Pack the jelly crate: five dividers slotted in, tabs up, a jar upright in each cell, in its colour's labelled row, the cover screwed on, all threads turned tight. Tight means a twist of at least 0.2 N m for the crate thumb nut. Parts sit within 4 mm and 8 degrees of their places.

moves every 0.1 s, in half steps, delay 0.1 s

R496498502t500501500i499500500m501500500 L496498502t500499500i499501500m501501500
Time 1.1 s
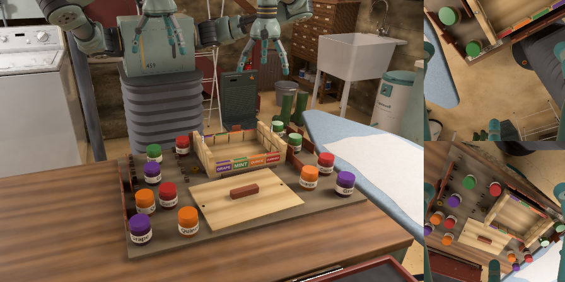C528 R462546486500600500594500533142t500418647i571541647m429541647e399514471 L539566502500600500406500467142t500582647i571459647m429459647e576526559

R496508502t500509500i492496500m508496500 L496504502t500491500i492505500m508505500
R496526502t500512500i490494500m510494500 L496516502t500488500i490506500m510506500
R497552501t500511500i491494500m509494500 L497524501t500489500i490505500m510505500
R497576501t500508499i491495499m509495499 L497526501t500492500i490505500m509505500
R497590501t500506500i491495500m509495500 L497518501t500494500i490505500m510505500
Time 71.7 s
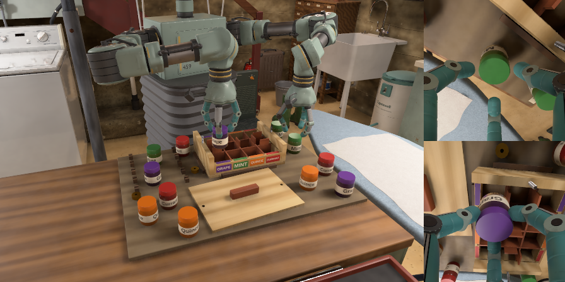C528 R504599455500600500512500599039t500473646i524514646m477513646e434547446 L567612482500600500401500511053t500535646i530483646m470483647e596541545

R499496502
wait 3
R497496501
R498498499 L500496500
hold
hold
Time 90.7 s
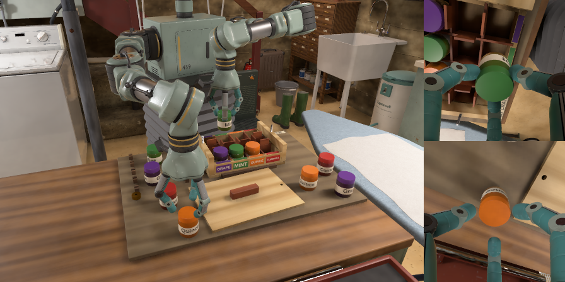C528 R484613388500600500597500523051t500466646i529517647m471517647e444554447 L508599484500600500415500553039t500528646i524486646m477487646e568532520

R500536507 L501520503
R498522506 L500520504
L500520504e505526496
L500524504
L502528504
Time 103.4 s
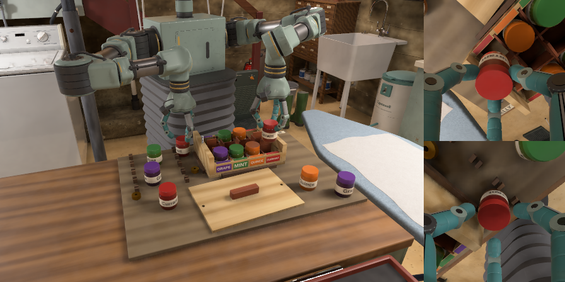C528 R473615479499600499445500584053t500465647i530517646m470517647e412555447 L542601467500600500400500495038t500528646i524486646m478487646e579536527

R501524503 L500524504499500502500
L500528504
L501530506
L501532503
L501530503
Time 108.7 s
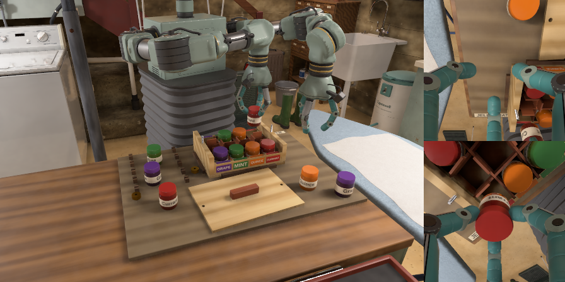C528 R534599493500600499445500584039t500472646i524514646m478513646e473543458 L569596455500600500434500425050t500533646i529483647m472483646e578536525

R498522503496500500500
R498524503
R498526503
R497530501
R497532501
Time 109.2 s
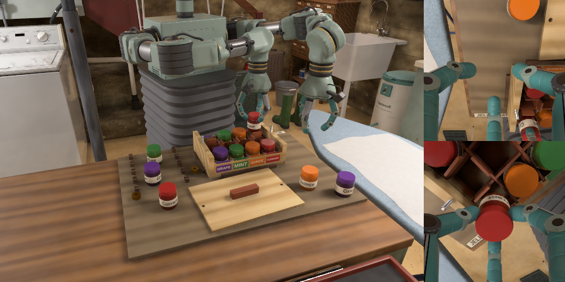C528 R534605493500600497445502583039t500472646i524514646m478513646e474546458 L570596455500600500434500425050t500533646i529483647m472483646e578536525

R497532501
R499528502
R499518502
hold
hold
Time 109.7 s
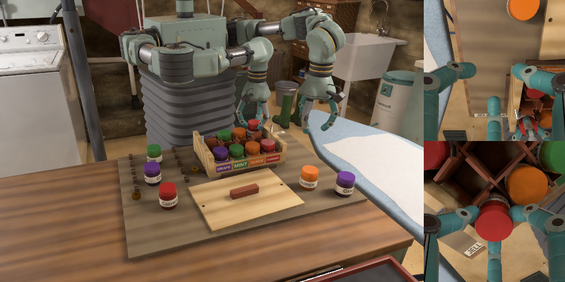C528 R534612493500600497445502583039t500472646i524514646m478513646e474551458 L570596455500600500434500425050t500533646i529483647m472483646e578536525

R496496502
hold
Rt500508497i490495496m508496497 Lt500502500i502499500m498499500
R497498501500502500500t500503499i497498499m503499499 L498498503500502500500
Rt500499500i501500500m499500500
Rt500498500i502501500m498501500
R497494501t500497500i502501500m498501500 L496498502
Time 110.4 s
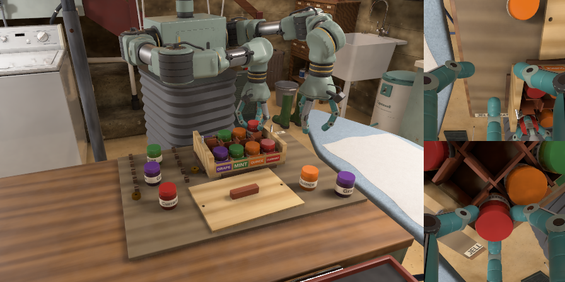C528 R534612493500600497446502584042t500471646i526515646m477514646e474552458 L570596455500600500433500426053t500534646i530482647m470482646e578536525

R496476495500502500500e495498497
R490460486501506498500m497502500e485486493 Le494510491
R481450469501520498500t500499500i501501500m497502500
R474454455503532499500i501501500 L496498500
R469460445502542501500m498501500 L489496488501494498500
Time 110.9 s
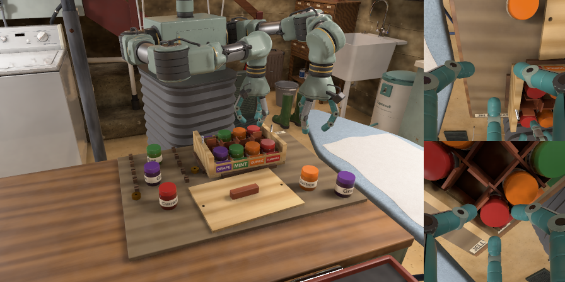C528 R532606490500600497452502588047t500468646i527516646m473516646e472549457 L569596455500600500433500426054t500534646i530482647m470482646e578537525

R468466442503544499500i501500500 L480496471501488498500
R464468437503546499500 L469498452500482500500
R461466431503544499500 L463498439498478499500
R462468433500538500500 L462498441498478499500
R467472444500530500500t500499500 L468498454498482499500
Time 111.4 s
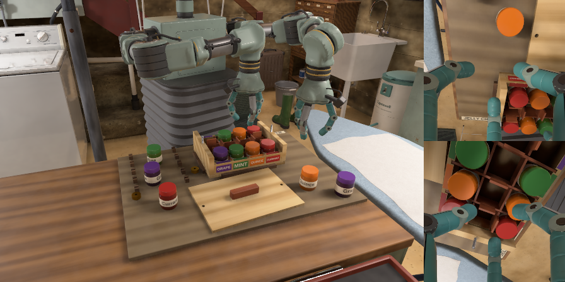C528 R524598475500600500484500599049t500468646i528516646m472517646e460546452 L564596445500600500442500419054t500534646i530482647m470482646e568538518

R480482468500520500500 L480498476
R491490487
hold
L502498508500500500500
hold
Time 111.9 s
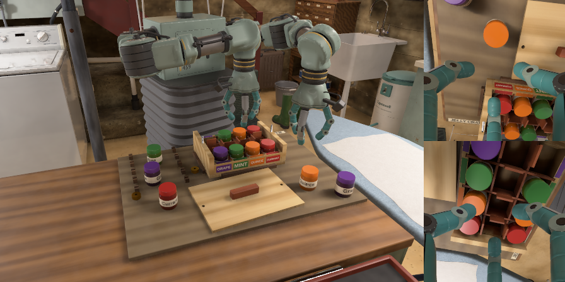C528 R521596469500600500495500600050t500467646i528516646m472517646e454544450 L561596440500600500447500415054t500534646i530482647m470482646e556540511

hold
hold
hold
hold
R502496504 L501496510
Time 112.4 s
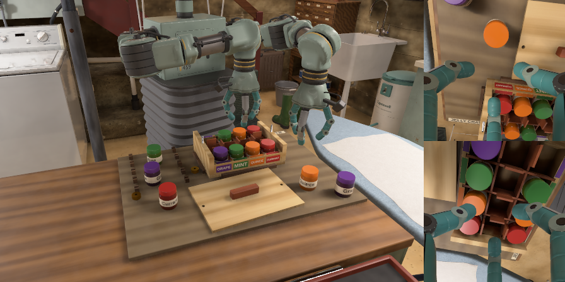C528 R521596469500600500495500600050t500467646i528516646m472517646e454544450 L561596440500600500447500415054t500534646i530482647m470482646e555541511

R502498504 L501496513
R502498504
L498498511
hold
hold
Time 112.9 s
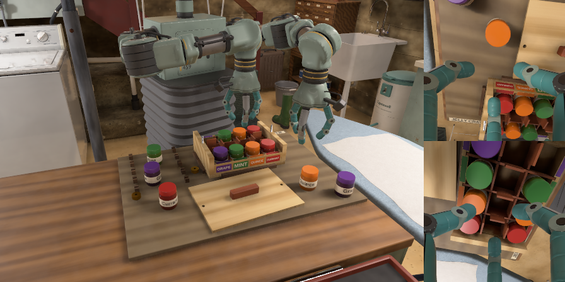C528 R521596469500600500495500600050t500467646i528516646m472517646e454544450 L562596440500600500447500415054t500534646i530482647m470482646e557540512

hold
B500500495
B500500485
B500500471
B500500457
B500500444
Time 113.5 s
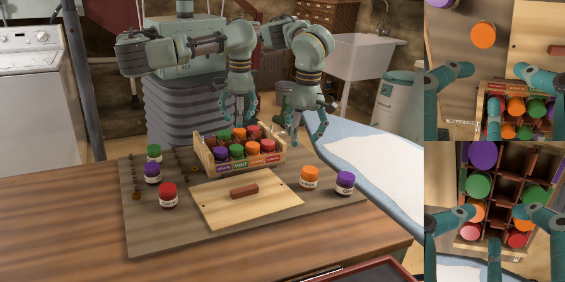C528 R516596467500600500501500600050t500467646i528516646m472517646e450544451 L554596436500600500442500418054t500534646i530482647m470482646e555540508

B500500434
B500500427
B500500423
B500500421
B500500421
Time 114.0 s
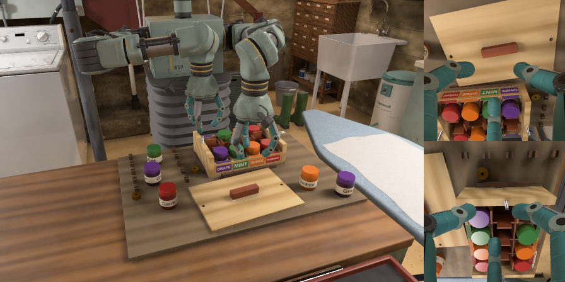C528 R488596458500600500525500597050t500467646i528516646m472517646e421544459 L518596419500600500424500435054t500534646i530482647m470482646e537540490

B500500425
B500500432
B500500441
B500500452
B500500466
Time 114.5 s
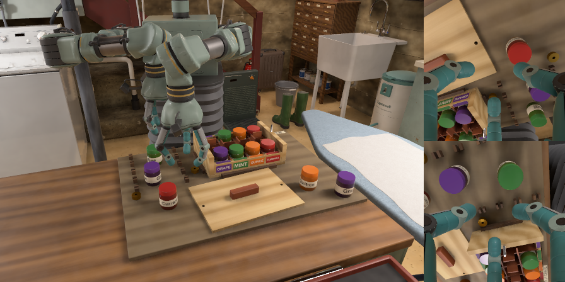C528 R459596457500600500548500588050t500467646i528516646m472517646e394544474 L478596412500600500411500455054t500534646i530482647m470482646e514540476

B500500481
hold
hold
hold
hold
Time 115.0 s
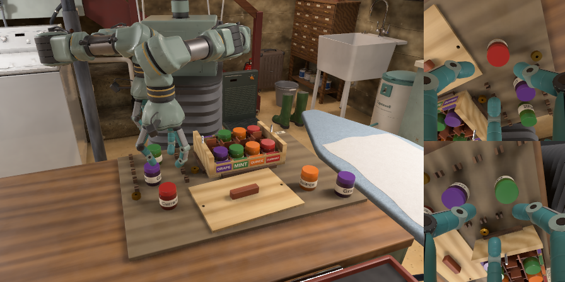C528 R454596458500600500552500585050t500467646i528516646m472517646e387544479 L471596412500600500408500460054t500534646i530482647m470482646e507540473

hold
L500514508
L498532506
L496556506
L494568506500502500500
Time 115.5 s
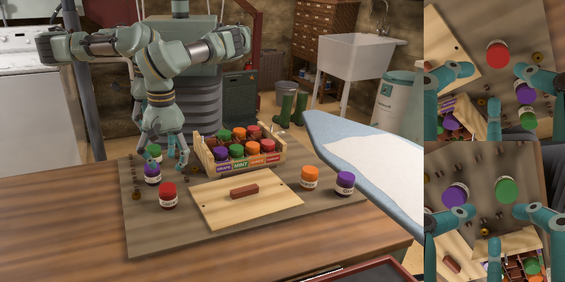C528 R454596458500600500552500586050t500467646i528516646m472517646e387544479 L471599412500600500409500460054t500534646i530482647m470482646e508541473

L494566508
L496554506
L498530506
L500512506498500500500
hold
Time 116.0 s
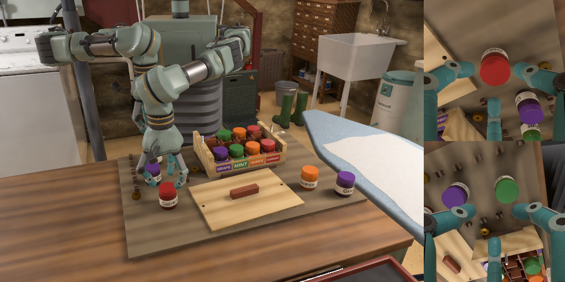C528 R454596458500600500552500586050t500467646i528516646m472517646e387544479 L469612412500600501408500460054t500534646i530482647m470482646e507549472

hold
hold
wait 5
L500514508
L500532510
L500544510
